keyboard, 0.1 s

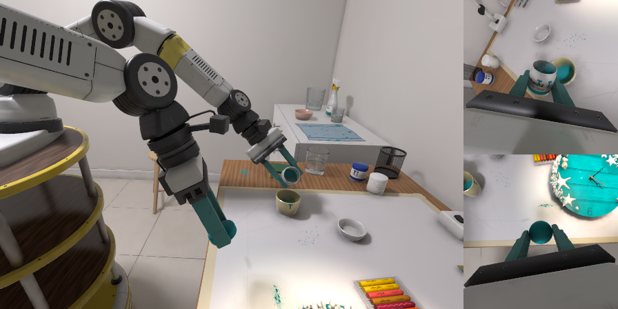R -16 288 313, 41 91 -8, 13 -14 -98, 51. L 177 338 578, 65 72 -25, -76 58 -31, 47. Camera 1178, 1 42 91, 100 -2 0

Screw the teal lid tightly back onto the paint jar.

R> x10 L> s1 k3 x9
